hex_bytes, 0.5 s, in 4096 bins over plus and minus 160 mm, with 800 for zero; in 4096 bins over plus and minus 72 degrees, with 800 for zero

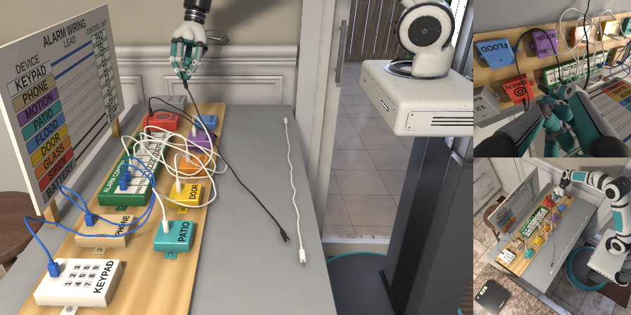R -155 332 1075, -21 91 -37, -87 -35 -36, 17, tips 0 32 88, 6 -4 143, -6 -9 126, -5 4 143, 18 4 103. Base. Camera 1377, -1 49 87, 100 1 0

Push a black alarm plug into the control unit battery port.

6E2A78D0055F9A8851DCF800800800800800800800800800800800800800800800800800800
